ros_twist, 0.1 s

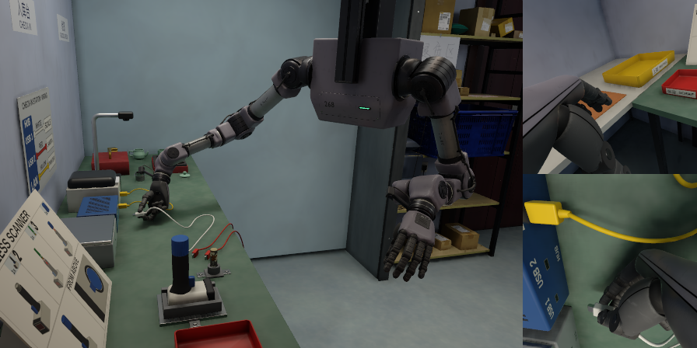R 474 -532 51, 89 43 -17, -20 2 -98, 5, tips 15 36 124, 21 56 126, 5 56 125, -12 44 56, -28 40 50. L 378 308 140, 42 -20 -88, -84 -46 -30, 96, tips 15 12 123, 26 -105 124, 5 -106 125, -16 -106 122, -40 -102 103. Base. Camera 1193 627 569, -73 -63 -27, -66 75 3

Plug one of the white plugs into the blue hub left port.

right_twist: {linear: {x: 0.057, y: -0.035, z: -0.020}, angular: {x: 0.00, y: 0.00, z: 0.00}}
right_gripper: {position: 0.000}
right_thumb: {thumb_x: 0.000, thumb_y: 0.000, thumb_z: 0.000}
right_index: {index_x: 0.000, index_y: 0.000, index_z: 0.000}
right_middle: {middle_x: 0.000, middle_y: 0.000, middle_z: 0.000}
right_ring: {ring_x: 0.000, ring_y: 0.000, ring_z: 0.000}
right_little: {little_x: 0.000, little_y: 0.000, little_z: 0.000}
left_twist: {linear: {x: 0.000, y: 0.000, z: 0.000}, angular: {x: 0.00, y: 0.00, z: 0.00}}
left_gripper: {position: 0.096}
left_thumb: {thumb_x: 0.000, thumb_y: 0.000, thumb_z: 0.000}
left_index: {index_x: 0.000, index_y: 0.000, index_z: 0.000}
left_middle: {middle_x: 0.000, middle_y: 0.000, middle_z: 0.000}
left_ring: {ring_x: 0.000, ring_y: 0.000, ring_z: 0.000}
left_little: {little_x: 0.000, little_y: 0.000, little_z: 0.000}
cmd_vel: {linear: {x: 0.000, y: 0.000}, angular: {z: 0.00}}
